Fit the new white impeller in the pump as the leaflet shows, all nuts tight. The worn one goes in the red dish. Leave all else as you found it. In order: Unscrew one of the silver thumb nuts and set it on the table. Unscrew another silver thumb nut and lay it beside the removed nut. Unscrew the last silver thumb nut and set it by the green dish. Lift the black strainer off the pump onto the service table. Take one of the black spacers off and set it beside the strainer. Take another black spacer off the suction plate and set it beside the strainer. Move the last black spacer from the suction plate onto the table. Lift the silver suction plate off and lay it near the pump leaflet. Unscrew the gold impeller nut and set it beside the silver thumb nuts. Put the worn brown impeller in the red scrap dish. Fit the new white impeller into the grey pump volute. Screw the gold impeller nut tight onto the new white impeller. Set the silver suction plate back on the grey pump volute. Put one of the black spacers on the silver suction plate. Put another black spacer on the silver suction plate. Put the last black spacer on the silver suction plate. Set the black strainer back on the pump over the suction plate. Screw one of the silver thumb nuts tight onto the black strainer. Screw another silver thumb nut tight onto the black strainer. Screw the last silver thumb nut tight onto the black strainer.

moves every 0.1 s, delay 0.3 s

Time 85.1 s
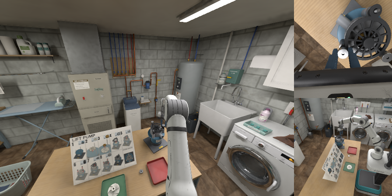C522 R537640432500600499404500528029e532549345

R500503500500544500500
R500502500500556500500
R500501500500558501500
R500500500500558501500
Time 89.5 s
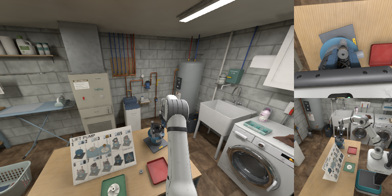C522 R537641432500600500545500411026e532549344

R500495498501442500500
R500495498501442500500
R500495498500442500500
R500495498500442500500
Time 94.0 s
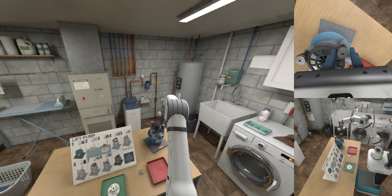C522 R537640432500600500577500436034e532549344

R500499500500558500500
R500500500500558500500
R500500500500558500500
R500500500500558500500
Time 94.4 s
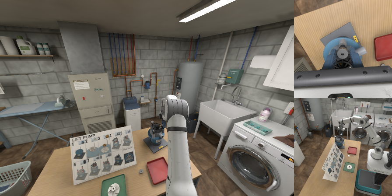C522 R537640432500600500504500400034e532549345

R500499500500558501500
R500499499500558501500
R500500499500546500466
R500500500500524500500
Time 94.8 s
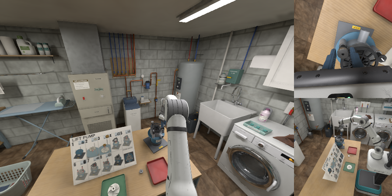C522 R537641432500600500429500430034e532549344

hold
hold
hold
hold
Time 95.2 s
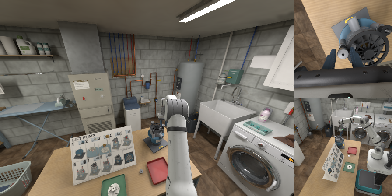C522 R537641432500600500401500484030e532549344

R500499500500487500500
R500498500500465500500
R500497500500449499500
R500496500500443499500
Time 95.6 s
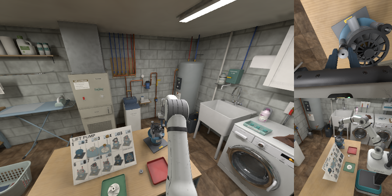C522 R537640432500600500401500483025e532549344

R500495500500442500500
R500495499501442500500
R500495499501442500500
R500495499500442500500
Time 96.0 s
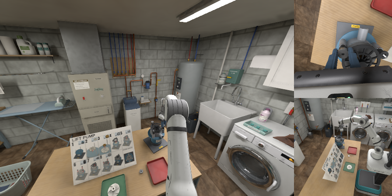C522 R537640432500600500437500423025e532549344

R500495499500442500500
R500495499500442500500
R500496499501442500500
R500496499501442500500
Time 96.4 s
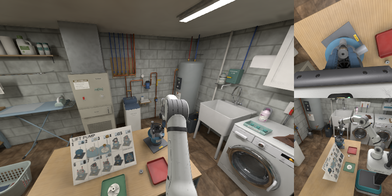C522 R537640432500600500515500401025e532549344

R500496499500442500500
R500496499500441500500
R500496498500441500500
R500496498501442500500
